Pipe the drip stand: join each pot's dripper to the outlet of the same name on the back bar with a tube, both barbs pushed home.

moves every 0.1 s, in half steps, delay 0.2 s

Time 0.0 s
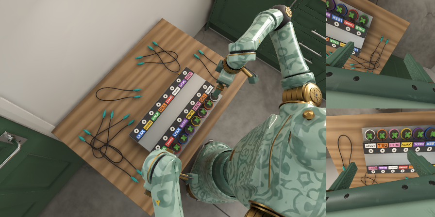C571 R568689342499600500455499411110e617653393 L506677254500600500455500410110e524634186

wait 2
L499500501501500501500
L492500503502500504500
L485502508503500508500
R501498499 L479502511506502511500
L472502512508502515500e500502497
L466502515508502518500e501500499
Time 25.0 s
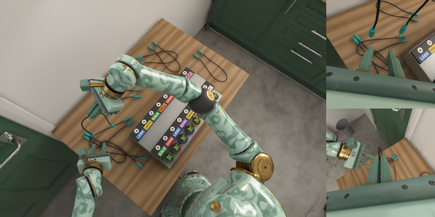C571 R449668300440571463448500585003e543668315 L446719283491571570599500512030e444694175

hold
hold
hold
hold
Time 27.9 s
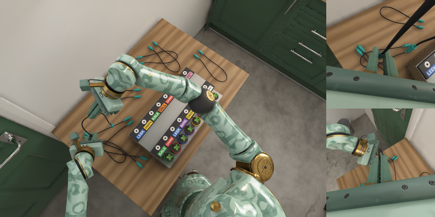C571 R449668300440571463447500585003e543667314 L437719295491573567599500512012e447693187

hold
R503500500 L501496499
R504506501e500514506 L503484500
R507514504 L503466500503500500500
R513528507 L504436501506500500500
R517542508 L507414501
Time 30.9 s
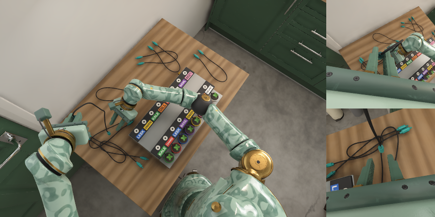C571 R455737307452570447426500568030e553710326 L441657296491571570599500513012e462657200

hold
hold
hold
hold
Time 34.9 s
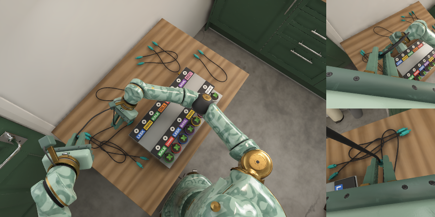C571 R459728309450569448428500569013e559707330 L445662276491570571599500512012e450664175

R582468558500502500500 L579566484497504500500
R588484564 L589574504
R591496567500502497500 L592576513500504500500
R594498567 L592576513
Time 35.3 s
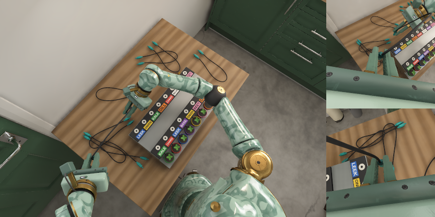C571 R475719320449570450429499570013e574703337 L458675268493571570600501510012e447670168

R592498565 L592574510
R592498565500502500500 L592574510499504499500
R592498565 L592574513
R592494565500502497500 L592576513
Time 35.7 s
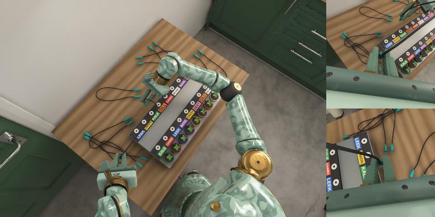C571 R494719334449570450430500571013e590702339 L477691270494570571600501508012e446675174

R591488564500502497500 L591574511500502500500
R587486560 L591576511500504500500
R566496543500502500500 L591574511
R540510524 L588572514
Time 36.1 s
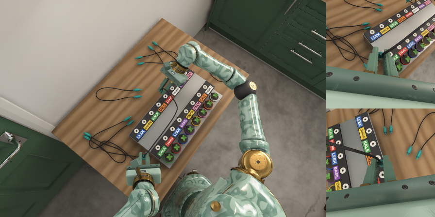C571 R513717348449571451431500573013e604699339 L496706273495571570600500507012e448679187

R504528496 L572564529501502499500
R477540475501500499500 L551554548
R465542467 L525540567
R471534470 L507528578
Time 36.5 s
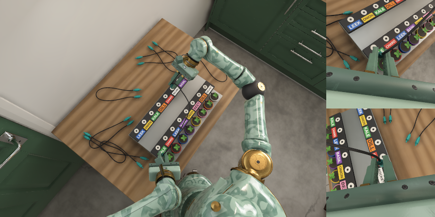C571 R519721351448571452432500573013e607700339 L513721278496571571600500505012e454684204

R481522479 L498518569
R488514486 L496512554
L495506537500500500500
L496502521
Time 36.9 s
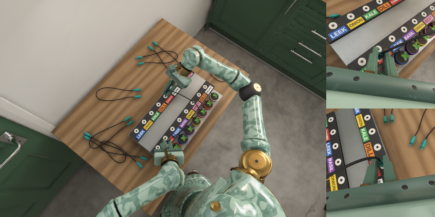C571 R514727346448571452432500573013e605703339 L515727292497571571600500505012e459689212

L499500510
hold
hold
hold
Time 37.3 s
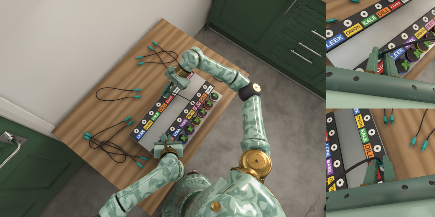C571 R513728345448571452432500573013e605703339 L514728297497571570600500505012e460689213

hold
hold
hold
hold
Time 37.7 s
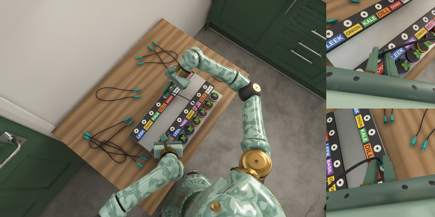C571 R513728345448571452432500573013e605703339 L514728297497571570600500505012e460689213

R503504503 L499508499
R504508504 L496518499
R503512503 L496520499
R501514501 L499518499
R500518500501500499500 L500520500
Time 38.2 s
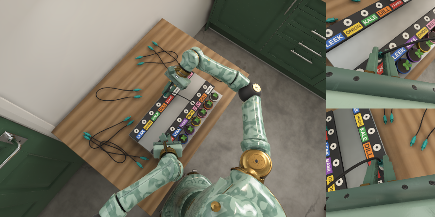C571 R514729346448571452432500573013e606704339 L513730297497571570600500505012e460691213

R499528499 L496524502497500500500
R497536500503500497500 L496532502494500500500
R496542502503498494500 L496538504
R496544502 L495540506
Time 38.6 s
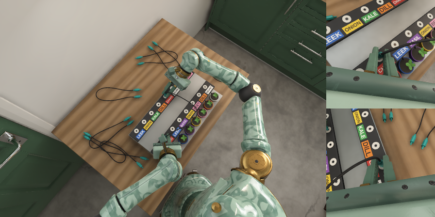C571 R514731346447571453432499574013e606704338 L514733297497571571600500504012e460693213

R494540503501500493500 L495536506492500500500
L493536504
R494542503
hold
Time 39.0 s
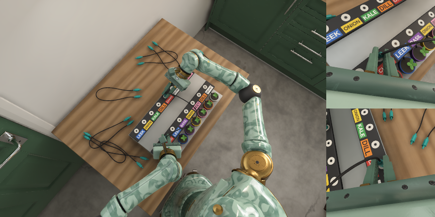C571 R514732346448571453432498573013e605705338 L514734297497570571600501504012e460694213

hold
R496530502 L494526503493498499500
R497520500501500496500 L494516503
R500508500500500497500 L496506502496498499500
R500498500 L497498500499498499500
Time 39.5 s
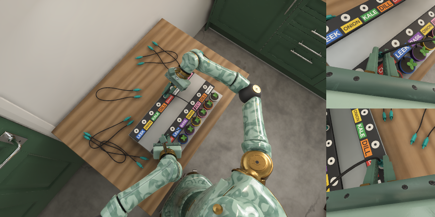C571 R514732346448571453432499573013e606705338 L514734297497570571600501504011e460694213

R500496500500500497500 L497496500
R501496499500500500500
L499494499
hold
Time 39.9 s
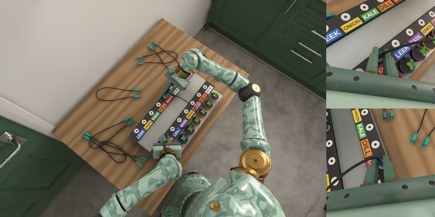C571 R514732346448571452432500573013e606705338 L514734297497571570600500504011e460694213

R501496499500500500518 L499496499501500501518
hold
R500500500 L499498499
R503502503 L500498494
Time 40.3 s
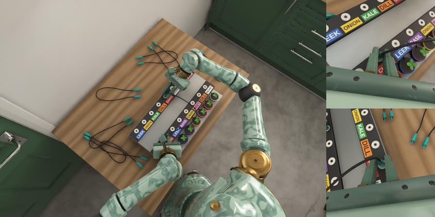C571 R514731346448571452432499573031e606704338 L513734297497571571600500504029e460693213

R507494507 L500492489
R519476515 L502470480
R530458526499500499500 L503448473
R541440538 L503424470
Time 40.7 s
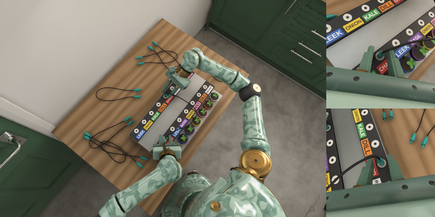C571 R515730348448571452432500573031e607704338 L513731294497571571600500504029e459692212

R542426543500502500500 L499406469
R531418537500506500500 L498402468
R509418531500512500500 L492410465500498500500
R470432524500522500500 L468440459497492500500
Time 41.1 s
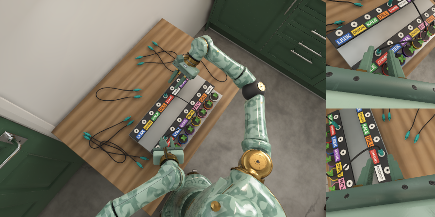C571 R523715356447571453433500575031e608697339 L513713288496570571600500505029e457680208

R431450520500530500500 L441476452497484500500e474478443
R403466518500534500500 L418508447499478499500e468494429
R390472517500534500500 L405526443497476500484e462510418
R390472517501534501500 L399530441497474500500
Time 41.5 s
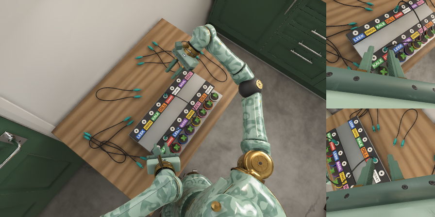C571 R512704361440571463448501586031e598694340 L503706279490571570599500515029e452675196

R400472518501532501500 L398530439497474500500
R424474514501526501500 L399524438497474500500
R451482509501518501500 L398518436497474500500
R477490503 L398514436497474500500
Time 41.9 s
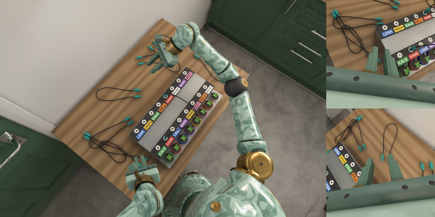C571 R492698364433571476467501595031e583690339 L481712266478572565595500532013e446679178

R493498502 L396514438497472500500
L396514438497472500500
L395514437497474500500
L396516435497474500500
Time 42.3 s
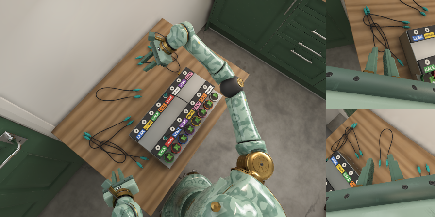C571 R489697365432571479471500596031e580690339 L460715254466573559587500550013e444683159

L398518436499474499500
L402526441499474499500e515512440
L406538442496474499500
L409550445497472500500
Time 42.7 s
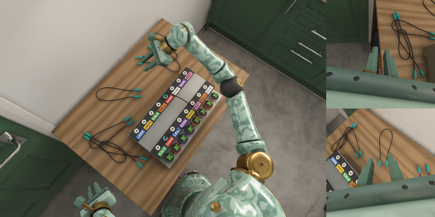C571 R489697365432571479471500596031e581690339 L438720241457575551576500564013e447687143

L414560446499472499500
L418562447499474499500
L424558453499478499500
L441544464500482500500
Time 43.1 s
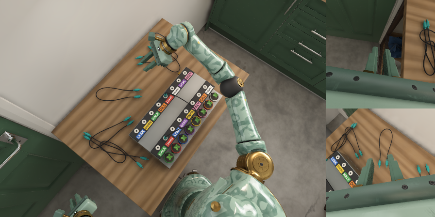C571 R489697365432571479471500596031e581690339 L420731230450576541563500578013e449692136

L463528476500488500500
L484512488
R501498499 L496504496
hold
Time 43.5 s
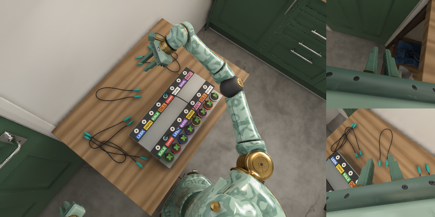C571 R489697365432571479471500596031e581690339 L411738224447577536556500583013e450695134

hold
B500500499
B503497493
B507491483
B511485471
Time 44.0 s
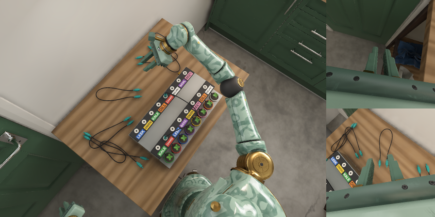C571 R490697366432571480472500596031e581690339 L411738225447576536556500583013e450695135

B515480461
B517476454
B518475451
B518476453
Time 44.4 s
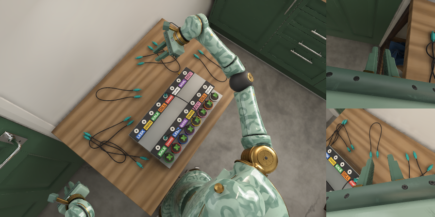C571 R508697384430571487482500598031e596690348 L415738252451576542565500576013e444695158

B516479458
B513483466
B508489477
hold
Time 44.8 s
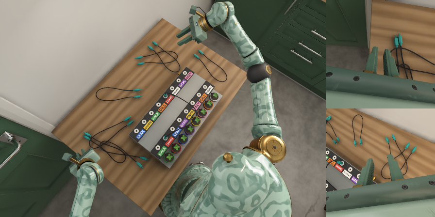C571 R532697403429571495494500600031e615690355 L423738284456577547573500568013e440695186

hold
hold
hold
hold
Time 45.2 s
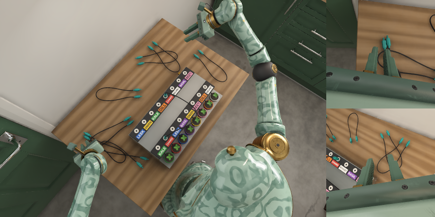C571 R535697404429571497496500600031e617690356 L425738287457576548574500567013e440695190

hold
hold
L500510500
L499522504
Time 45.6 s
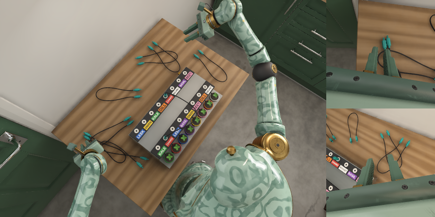C571 R535697404429571497496500600031e617690356 L425738287457576548574500567013e440695190

L499538507
L497548509
L499544507
L500530506
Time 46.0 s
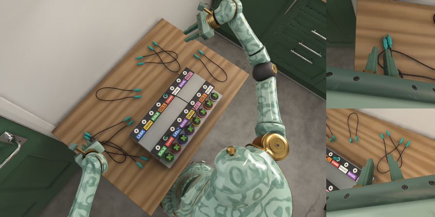C571 R535697404429571497496500600031e617690356 L424745288457577548574500567013e440698191

L501514501500498500500
L500504500
hold
hold
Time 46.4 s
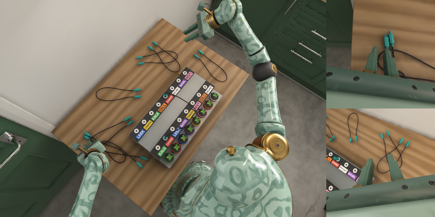C571 R535697404429571497496500600031e617690356 L424750289457577547574500567013e440700192

hold
L503500497500502500500
L503504497
L501506496
L501508496
L503506497500502500500
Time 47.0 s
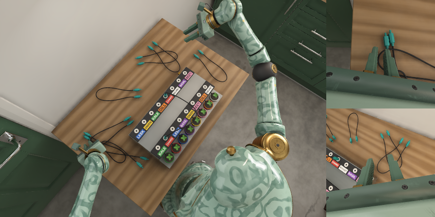C571 R535697404429571497496500600031e617690356 L424751289457577548575500567013e440700192

L503506497
L503508497
L501510499
L501510499
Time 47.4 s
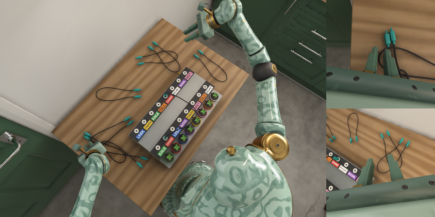C571 R535697404429571497496500600031e617690356 L425752288458577548575500566013e440701191

L501512499
L501512499
L500510500
L500510500
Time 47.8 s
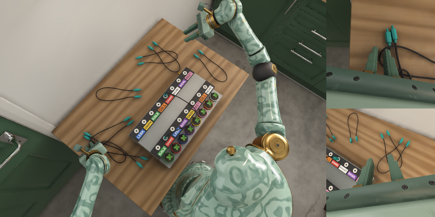C571 R535697404429571497496500600031e617690356 L425755288458577548575500566013e440702192

L500512500
L500500500
hold
hold
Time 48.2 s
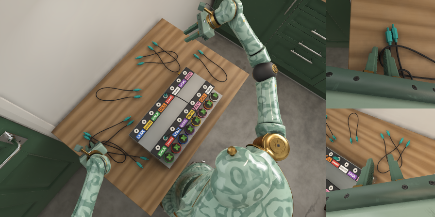C571 R536697404429571497496500600031e617690356 L425755288457576548575500566014e440702192

hold
hold
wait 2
L501502499500500500497
L501502499500500500497
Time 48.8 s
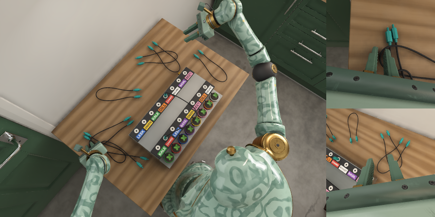C571 R535697404429571497496500600031e617690356 L425755289458577548575500566013e440702192

L501502499500500500497
hold
L503502500500500497497
hold
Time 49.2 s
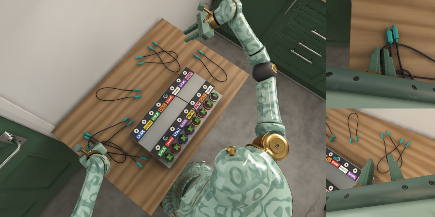C571 R535697404429571497496500600031e617690356 L425755288457576548575501566006e440702192

hold
L501502501500500500500
hold
L501502501500502500506
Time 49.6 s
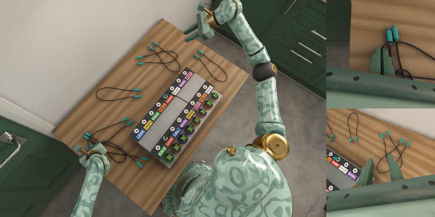C571 R535697404429571497496500600031e617690356 L425755288458577548575500566003e440702192

hold
hold
hold
hold
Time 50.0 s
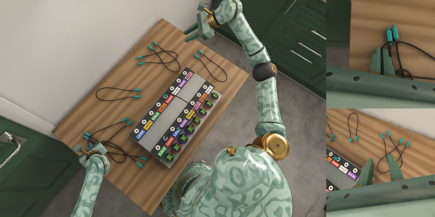C571 R535697404429571497496500600031e617690356 L425755288458577548575500566003e440702192

hold
hold
hold
hold
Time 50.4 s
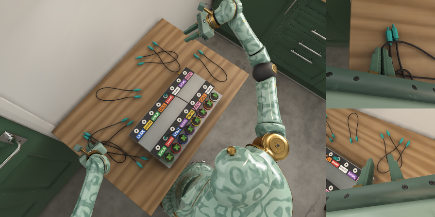C571 R535697404429571497496500600031e617690356 L425755288458577548575500566003e440702192

hold
hold
R497506486500502500500 L500496500
R491514469500504500500 L501490501
R481524444500508500500 L506476503
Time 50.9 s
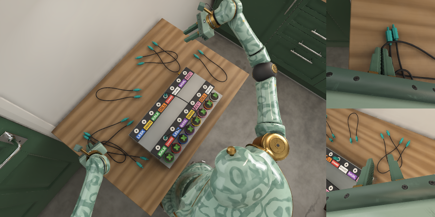C571 R535697404429571497496500600031e618690356 L425755288458577548575500566003e440702192

R474532423500512500500 L509462505500504500500
R470540409501514499500 L513446510501510501500
R469544405500514500500 L519434512501514501500
R468546406500514500500 L525418518501518501500
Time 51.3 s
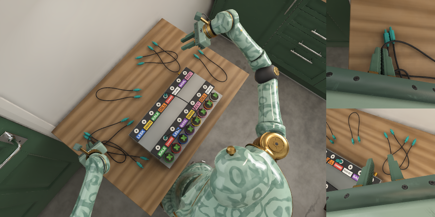C571 R531703392429571502503500600031e625698355 L426750289459577549577500564003e440700191

R466544413500512500500 L529404522503520500500
R460542435500510500500 L532396525503524500500
R458540457 L532390525501524501500e498458514
R465532481500502500500 L530388523501524501500e499454518
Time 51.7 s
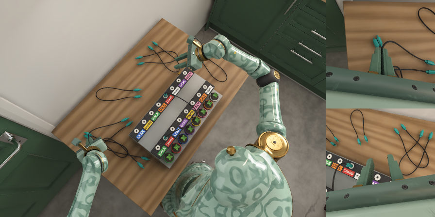C571 R523712373430571509512500599031e626704354 L431732293465576555584499554003e440694192

R477522495 L530386520501522501500e501454520
R489508500 L527384518503520500500
L523382516503516500500
R500500500 L522384515501516501500
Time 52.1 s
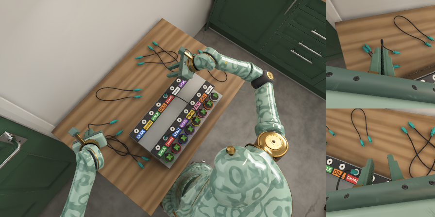C571 R517718370430571510514500599031e622706355 L437709298474575561592500539003e440685197

L522384515501516501500
L522382515501516501500
L522382515500516500500
L522382515501516501500
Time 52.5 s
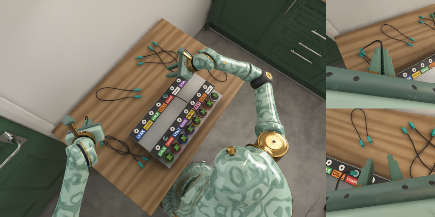C571 R516719370430571510514500599031e622706355 L442685301482574564596500528003e442674203

L522386515503516500500
L525394518503516500500
L529406525501516501500
L536428534501516501500
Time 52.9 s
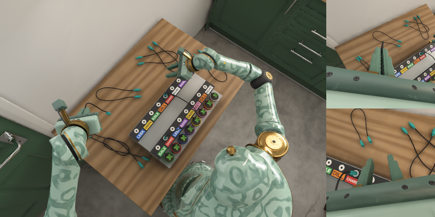C571 R516719370430571510514500599031e622706355 L446661304490574567599499516003e447662212

L544448544503514500500
L551474554503514500500
L558494563503516500500
L566514573503516500500
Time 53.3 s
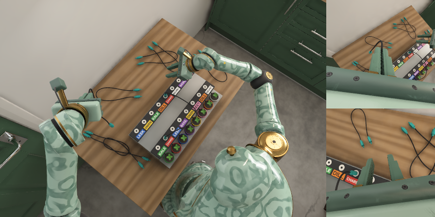C571 R516719370430571510514500599031e622706355 L454647312497573568600499505003e453654223

L570528580503516500500
L573538583503516500500
L573540583503516500500
L575540584501516499500
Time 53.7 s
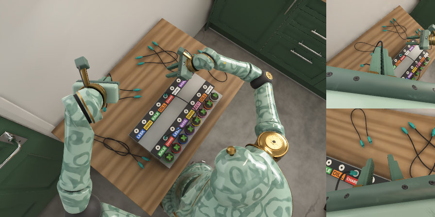C571 R516719370430571510514500599031e622706355 L468651328505573568600500494003e458656236

L575540584501516499500
L575538581503514500500
L572538579503514500500
L566534573503514500500
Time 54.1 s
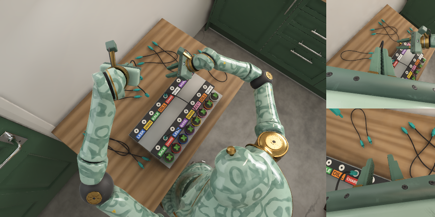C571 R516719370430571510514500599031e622706355 L483660346513572568598499482003e466659250

L557530565503512500500
L547524552503510500500
L535520539503508500500
L523512525
